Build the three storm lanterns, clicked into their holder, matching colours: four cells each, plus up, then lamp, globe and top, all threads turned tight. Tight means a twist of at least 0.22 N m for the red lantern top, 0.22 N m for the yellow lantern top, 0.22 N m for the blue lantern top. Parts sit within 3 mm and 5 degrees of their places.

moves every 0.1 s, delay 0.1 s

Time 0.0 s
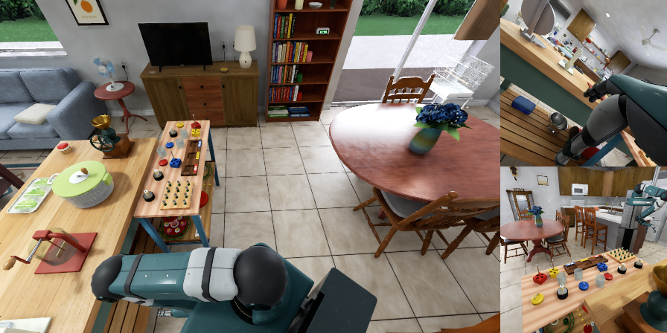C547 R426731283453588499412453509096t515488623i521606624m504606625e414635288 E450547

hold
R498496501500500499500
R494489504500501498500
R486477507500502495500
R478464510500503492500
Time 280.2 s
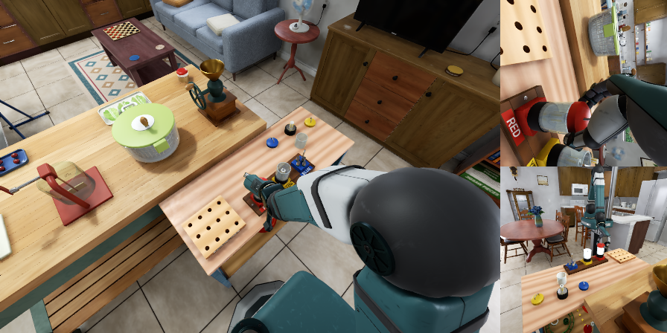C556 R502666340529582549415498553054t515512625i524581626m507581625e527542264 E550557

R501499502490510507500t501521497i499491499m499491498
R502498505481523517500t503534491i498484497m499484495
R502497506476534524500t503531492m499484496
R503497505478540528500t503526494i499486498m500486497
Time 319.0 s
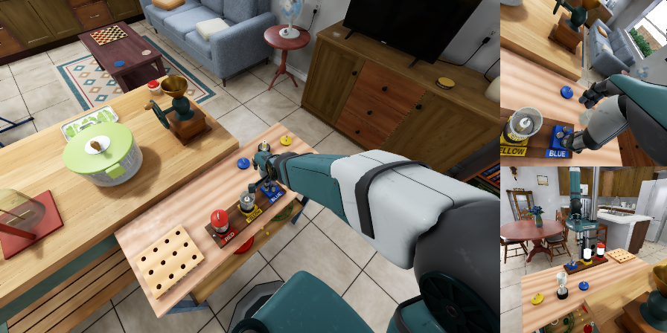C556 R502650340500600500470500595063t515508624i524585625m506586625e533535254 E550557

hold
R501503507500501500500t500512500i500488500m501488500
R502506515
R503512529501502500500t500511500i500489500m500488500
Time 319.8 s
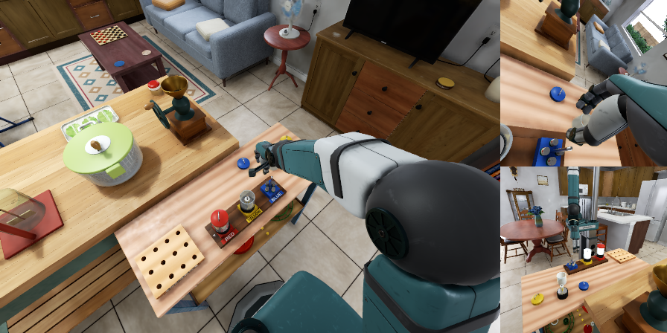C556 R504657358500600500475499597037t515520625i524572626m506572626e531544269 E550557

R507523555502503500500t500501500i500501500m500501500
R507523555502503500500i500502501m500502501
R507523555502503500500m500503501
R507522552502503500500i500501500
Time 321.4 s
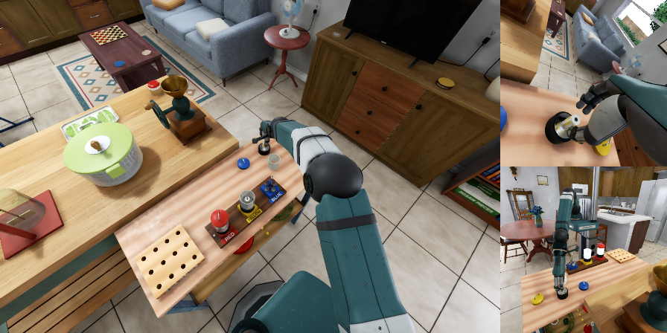C556 R508682404499600504483496598034t515522624i524571625m506571625e530584299 E550557

R500512500501500500500
hold
hold
hold
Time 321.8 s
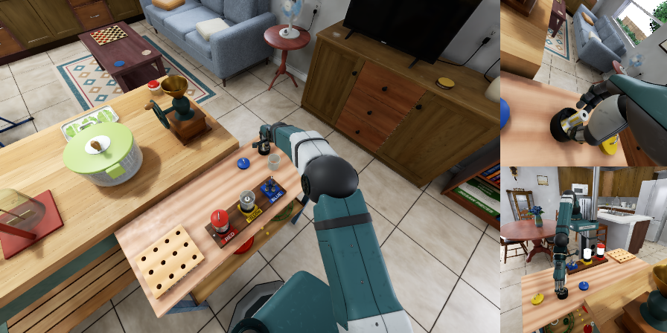C556 R508686404499600505483495598034t515522624i524571625m506571625e530588300 E550557

R500500500
Rt500505500i500495500m500495500
hold
Rt500505500i500495500m500495500
Rt500504500i500495500m500495500
Rt500504500i500495500m500495500
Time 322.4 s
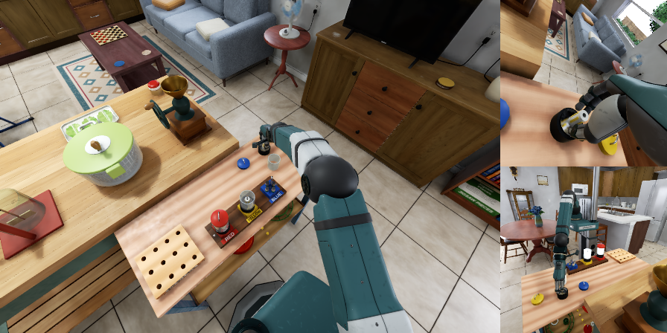C556 R508686404499600505483495598025t515527624i524566625m506566625e530588300 E550557

Rt500504500i500495500m500495500
Rt500504500i500495500m500495500
Rt500504500i500495500m500495500
Rt500502500i500494500m500494500
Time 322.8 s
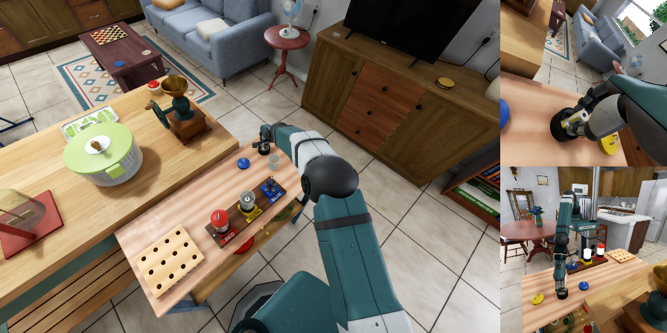C556 R508686404499600505483495598014t516531624i524560626m506560626e530588300 E550557

Rt499500500i500500499m500497500
Rt500506498i499497498m500498498
Rt501512496i499496498m500497497
R500499500m500497498
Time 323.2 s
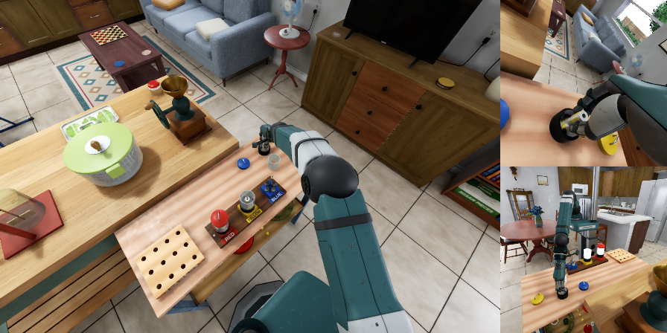C556 R508686404499600505483495598012t515531625i524558625m506557626e530588300 E550557

R500493500
R500484498t500508498i499495499
R501472491i498494498m500495498
R501462483t500508498
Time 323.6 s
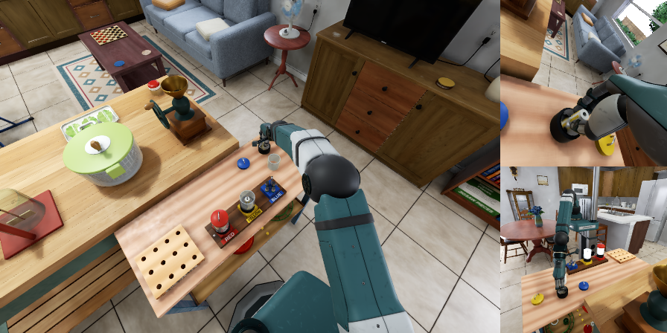C556 R508683404499600505483495598009t516534624i524559625m507558625e530585299 E550557

R502459470t500510497
R503461459499499500500t501512497m499495498
R503463453t501513496i499494498
R503465452499499500500
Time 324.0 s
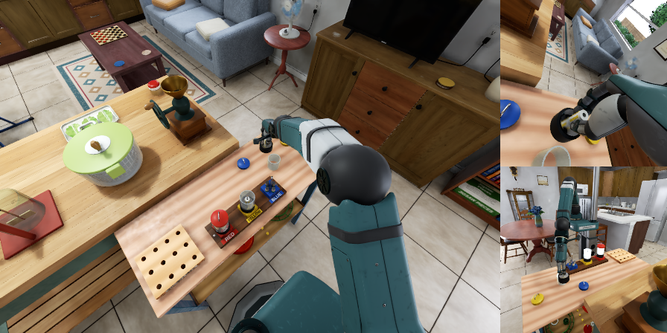C556 R509666392499600505482495598009t516534624i524558625m506557625e531565290 E550557

R504465451t501512496i499493498m500494497
R504465451499499500500
R503465452
R503468454499499500500
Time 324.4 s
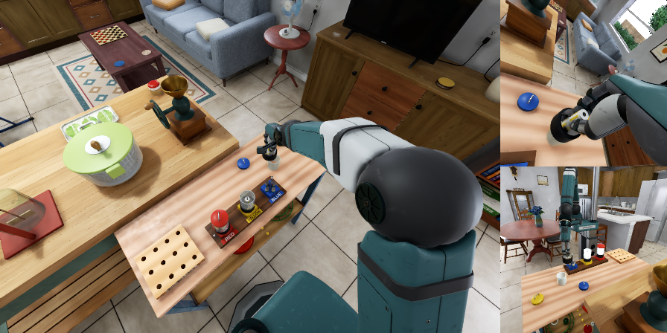C556 R511651371499600505481495598008t516534624i524558625m506557625e534546272 E550557

R502476460
R502488468499499499500
R501505478499499499500
R500520486
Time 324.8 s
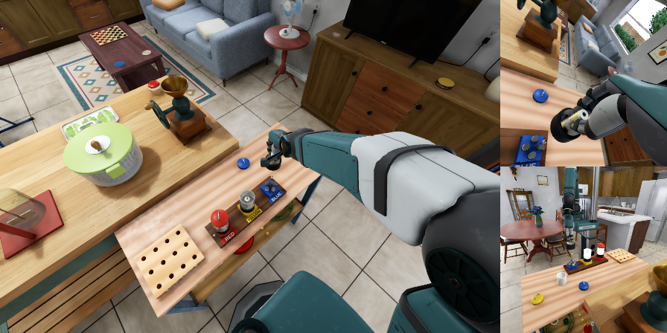C556 R512641354499600505480495598008t516534624i524558625m506557625e537536255 E550557

R500530494499500500500
R500533498
R500527500
R500518500
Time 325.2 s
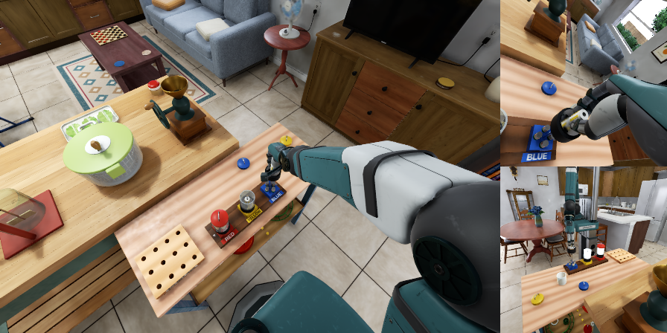C556 R512652349499600504479496598008t516534624i524558625m506557625e535538260 E550557

R500509499
R501503499
hold
hold
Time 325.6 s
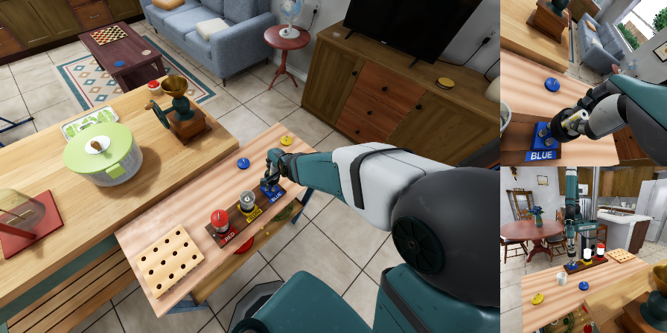C556 R512657349499600504479496598008t516534624i524558625m506557625e535540263 E550557

R500500500501501501500
R500501500501502502500
R500502500501502502500
R501503499501502502500
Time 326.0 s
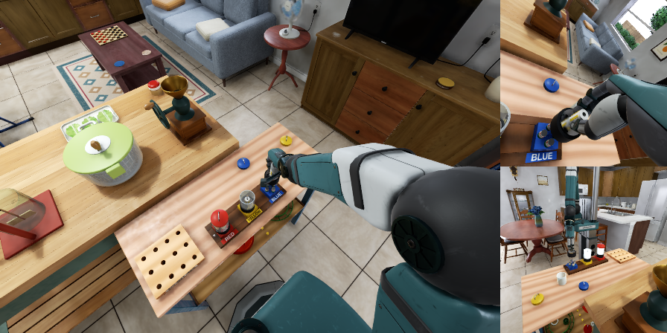C556 R512658350497600505481494598008t516534624i524558625m506557625e535540263 E550557

R501503499
R500502500
R500504500
R500506500
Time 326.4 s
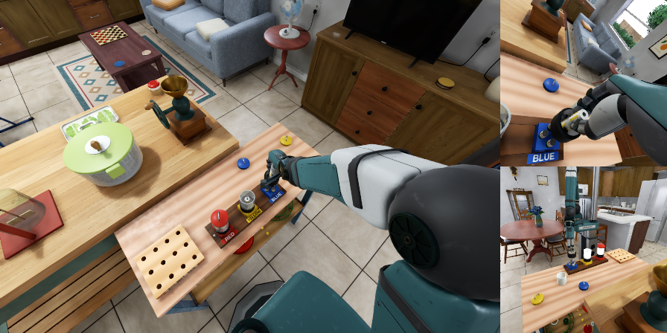C556 R512659349496600506483493598008t516534624i524558625m506557625e535540264 E550557

hold
R500501500
Rt500511497m500495498
hold
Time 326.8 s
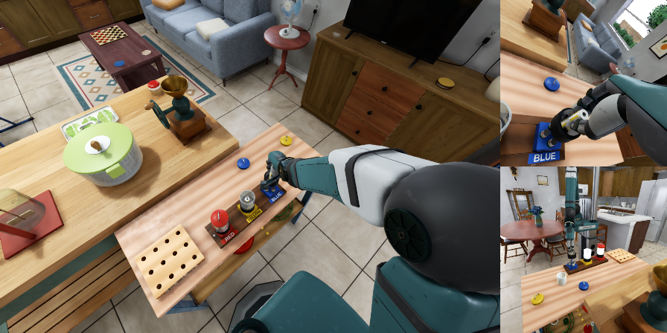C556 R512661349496600506483493598008t516534624i524558625m506557625e534541265 E550557

R500501500
R501505500
R501510500
R500517500
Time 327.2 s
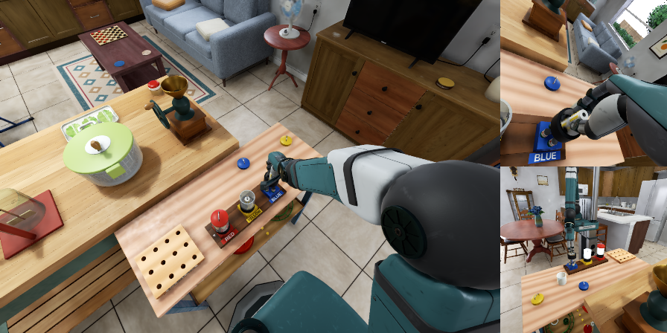C556 R513662350496600506483493598009t516534624i524558625m506557625e534542266 E550557

R500523500
R500524500
R500522499
R500517499
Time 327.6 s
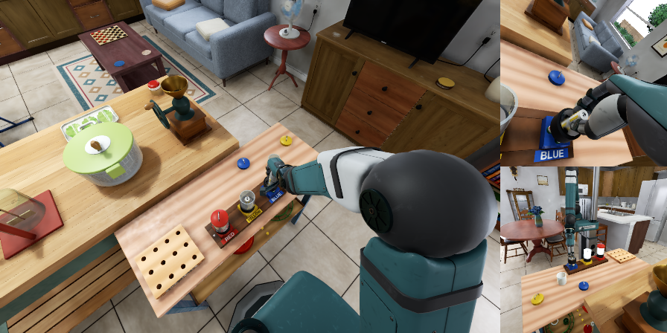C556 R513672349496600506483493598009t516534624i524558625m506557625e533546272 E550557

R500512500t500509497i499495498m500496498
R500506500t500503499i500498499m500499499
Rt500499500i500501500m500501500
Rt500497500i500503500m500503500
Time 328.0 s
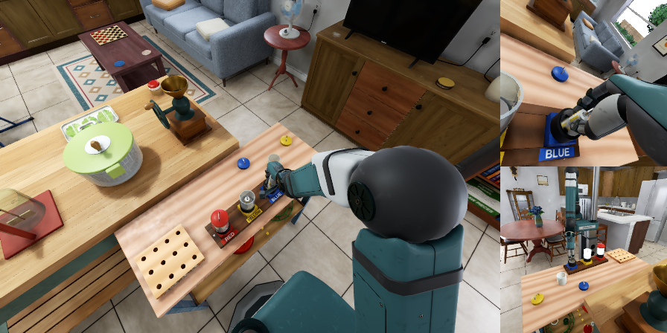C556 R512676349496600506483493598010t515533624i525558625m507558625e532549276 E550557

R501499500t500499500i500501500m500501500
R501493500t500498500i500503500m500502500
R500484500t500491500i500510500m500510500
R500473499t500479500i499521500m500522500
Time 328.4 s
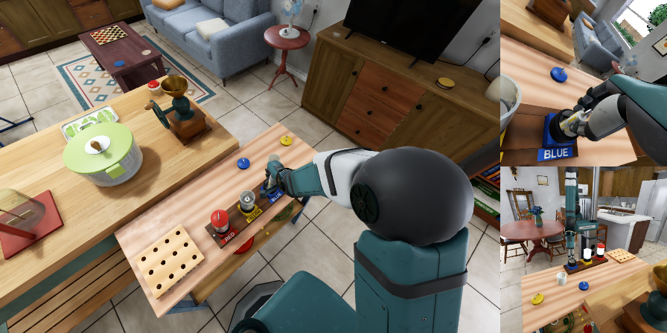C556 R513674349496600506483493598015t515531624i525561625m507560625e532549275 E550557

R500465501t500475500i499526500m500527500
R501467506
R502475514500501500500
R504492525499501499500
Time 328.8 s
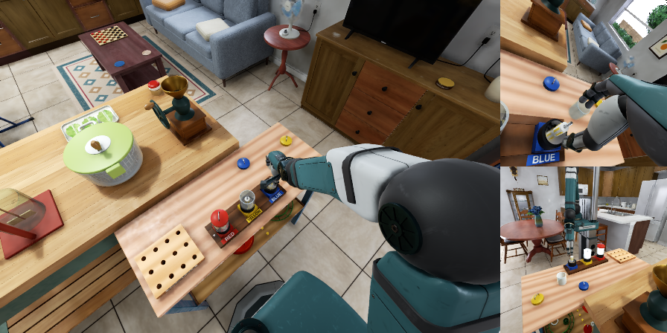C556 R513661351496600506483493598067t515506625i524588626m507588625e534542267 E550557

R506507535498501499500
R508521544498502499500
R509528550498502499500
R509532548499501499500
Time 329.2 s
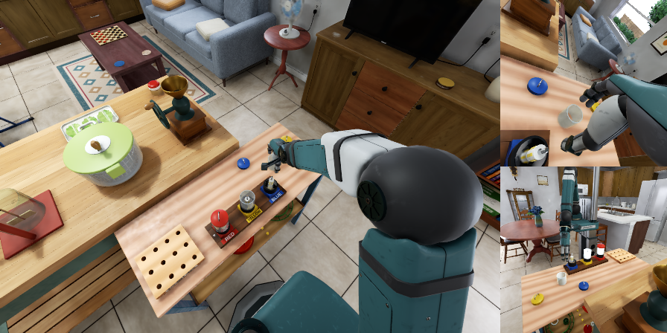C556 R515665368498600503485496599070t515504624i524589625m507589625e534548275 E550557

R508532541499501499500
R506526526
R503519512
R501510503501500500500
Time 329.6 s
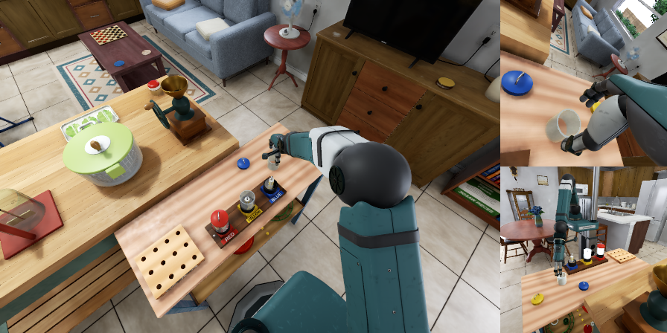C556 R518677382500600501487499599070t515504624i524589625m507589625e534564289 E550557

hold
hold
hold
R500505501
R501511501
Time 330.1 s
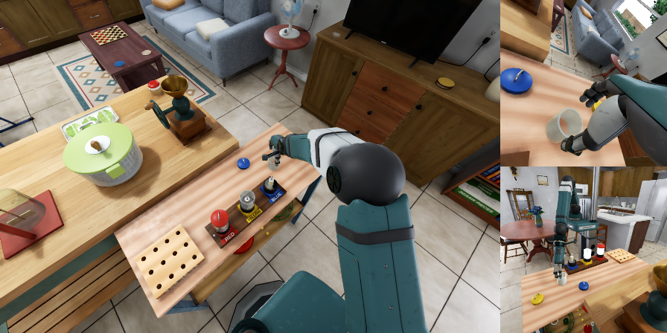C556 R518679383500600502487498599070t515504624i524589625m507589625e534566291 E550557

R501516500
R500519500
R500517500
R500513499
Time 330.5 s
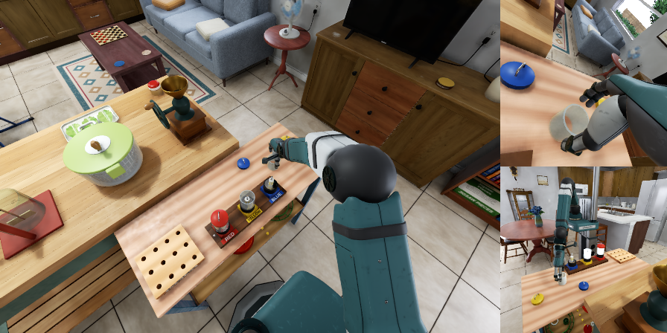C556 R518685383500600502487498599070t515504624i524589625m507589625e534570293 E550557

R500507499
hold
hold
hold
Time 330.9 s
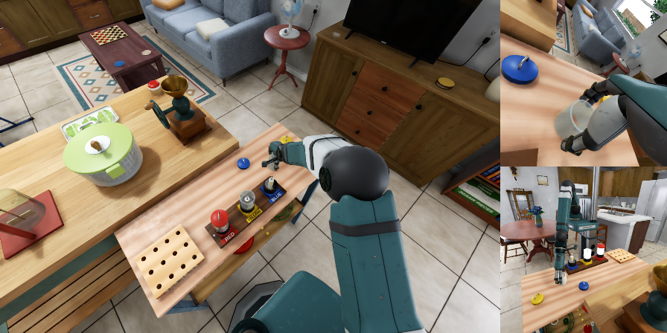C556 R518689383500600502487498599070t515504624i524589625m507589625e534573294 E550557

Rt500505500i500495500m500495500
hold
Rt500505500i500495500m500495500
Rt500505500i500495500m500495500
Ri500495500m500495500
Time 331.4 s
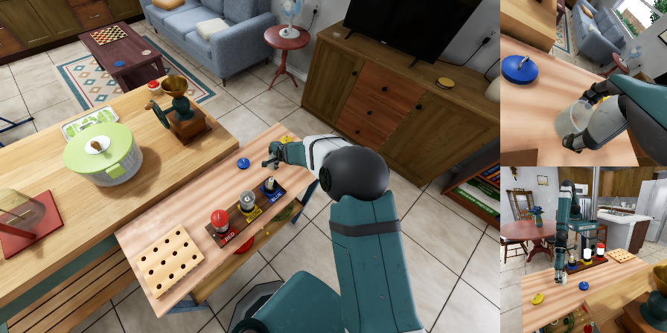C556 R518689383500600502487498599060t515509624i524584625m507584625e534573294 E550557

Rt500504500i500495500m500495500
Rt500504500i500495500m500495500
Rt500504500i500495500m500495500
Rt500501500i500499500m500499500
Rt500505500i500499500m500499500
